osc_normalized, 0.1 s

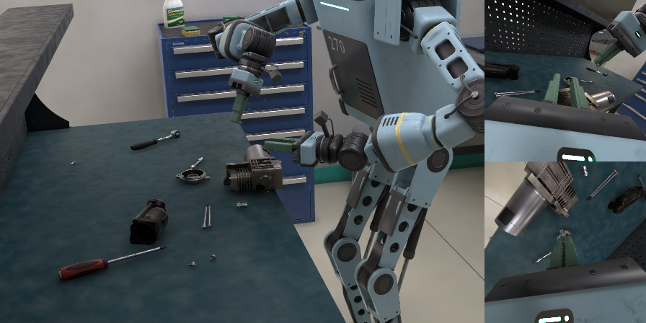R 436 27 173, 42 18 -89, 59 69 42, 3. L 405 210 151, 73 -68 0, -68 -73 -1, 21. Base. Camera 963 1722 697, -28 -90 -34, -95 32 -5

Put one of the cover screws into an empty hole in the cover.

[0.000, 0.000, 0.000, 0.000, 0.000, 0.000, 1.00, -0.002, -0.108, 0.007, -0.001, 0.000, 0.006, 0.62, 0.000, 0.000, 0.000]
